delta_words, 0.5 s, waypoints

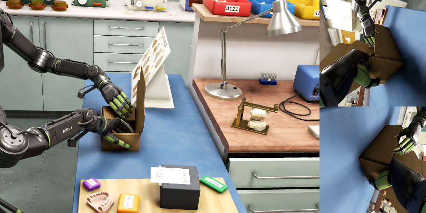R -63 754 1246, 77 63 -1, -9 13 99, 5, tips 12 35 123, 21 56 124, 3 54 125, -12 53 121, -28 55 109. L -88 727 1433, 69 70 -20, -10 36 93, 50, tips 14 -12 124, 21 -79 126, 4 -75 125, -12 -75 122, -27 -77 109. Base. Camera 778, 3 43 90, 100 -8 0

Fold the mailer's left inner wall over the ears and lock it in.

R down 9 near 2 tipaway 0 close 5t506517494i500495498m501494497r500500500 L right 1 down 7 away 4 tipaway 7 tipright 1 close 7t501496500i500500500m500508500r500508500l500507500 B500500500
